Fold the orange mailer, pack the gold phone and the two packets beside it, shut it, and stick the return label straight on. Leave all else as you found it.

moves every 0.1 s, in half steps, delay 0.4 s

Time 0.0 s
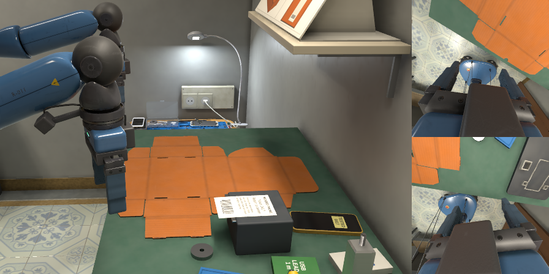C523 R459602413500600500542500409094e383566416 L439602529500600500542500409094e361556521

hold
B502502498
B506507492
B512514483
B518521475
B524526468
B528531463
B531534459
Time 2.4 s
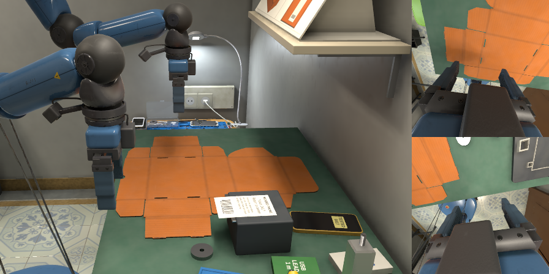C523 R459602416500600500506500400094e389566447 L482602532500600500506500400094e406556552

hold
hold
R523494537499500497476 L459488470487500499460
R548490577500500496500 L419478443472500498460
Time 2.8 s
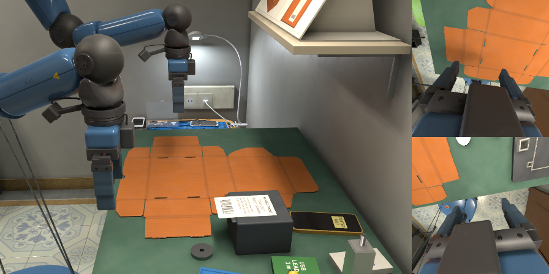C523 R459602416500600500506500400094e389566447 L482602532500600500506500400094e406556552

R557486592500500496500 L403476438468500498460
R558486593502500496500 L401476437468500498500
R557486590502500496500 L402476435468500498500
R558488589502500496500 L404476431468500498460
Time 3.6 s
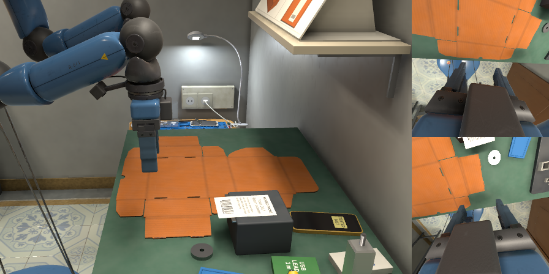C523 R476598442504600499506499400070e397564452 L455595513503595470506470405058e385566556

R558486589502500496500
R561488588503500495500 L503500499499500502500
R559490587
R556488588500498496500
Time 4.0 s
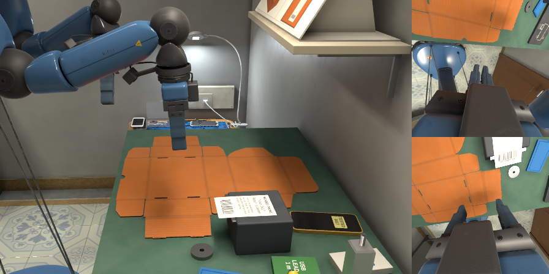C523 R488596462507600500506499400070e407560458 L440591503504589454506454412001e371569560

R556486590501500494500 L497500501
R556486590503500495500
R558486589503500495500
R554488582500500496500
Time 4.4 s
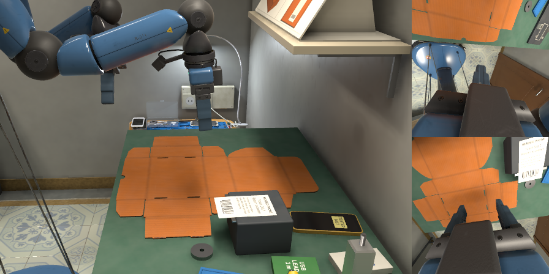C523 R502594481509600500506500400070e418553466 L441591503503588453506453412000e371569560

R532492550
hold
hold
R500498496
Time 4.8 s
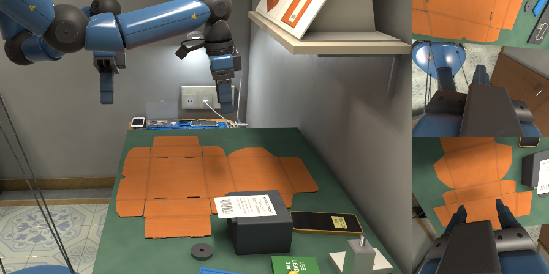C523 R514591501513599501506500400070e429541476 L440591503503588453506453412000e371569560

hold
hold
hold
hold
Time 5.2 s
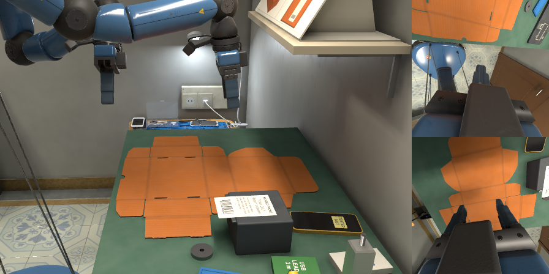C523 R517590505513599501506500400070e433536480 L440591503503588453506453412000e371569560

R498502499 L500502500
R498510499e498516499 L498510499e500512500
R498524499e498530499 L498524499e500526500
R500536500e498540499 L500536500e500538500
